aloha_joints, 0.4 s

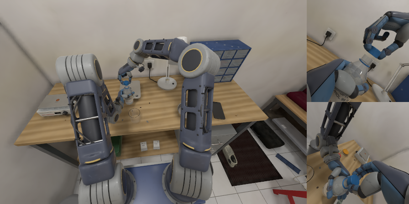R joints 18 41 51 81 8 57 -72, 700 90 223, -4 4 -100, 0 100 4, 21, tips 12 21 104, 21 54 105, 4 54 105, -9 36 47. L joints 7 41 -1 135 -31 -84 91, 709 70 142, 50 -87 -6, -87 -50 1, 25, tips 13 -18 103, 17 -60 104, 3 -52 104, -11 -58 101. Torso joints 530. Camera 141 -9 659, 66 -8 -75, -12 -99 0
[0.130, 0.714, -0.009, 2.352, -0.543, -1.461, 1.585, 0.31, 0.013, -0.018, 0.103, 0.017, -0.060, 0.104, 0.003, -0.052, 0.104, -0.011, -0.058, 0.101, 0.322, 0.708, 0.892, 1.414, 0.135, 0.997, -1.251, 0.26, 0.012, 0.021, 0.104, 0.021, 0.054, 0.105, 0.004, 0.054, 0.105, -0.009, 0.036, 0.047, 0.530]

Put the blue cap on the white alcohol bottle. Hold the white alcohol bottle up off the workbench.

[0.130, 0.712, -0.010, 2.353, -0.543, -1.459, 1.585, 0.12, 0.015, -0.046, 0.095, 0.017, -0.044, 0.101, 0.004, -0.042, 0.101, -0.010, -0.052, 0.100, 0.321, 0.719, 0.888, 1.419, 0.138, 0.987, -1.249, 0.07, 0.017, 0.053, 0.090, 0.017, 0.037, 0.098, 0.004, 0.039, 0.097, -0.009, 0.036, 0.047, 0.530]
